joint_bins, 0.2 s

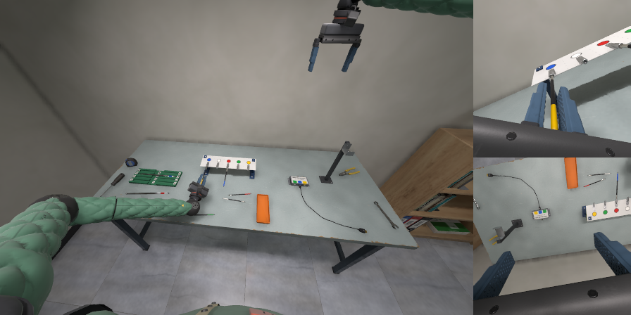R joints 124 47 -108 92 -67 97 -136, 800 -296 742, 0 0 -100, 0 100 0, 110. L joints 51 47 -101 95 -60 -65 -87, 799 244 121, 99 -11 7, -5 -79 -61, 16. Torso joints 915. Camera 149 4 881, 74 3 -67, 4 -100 0

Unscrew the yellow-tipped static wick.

128 128 128 128 128 128 128 255 140 128 113 130 135 129 45 38 128
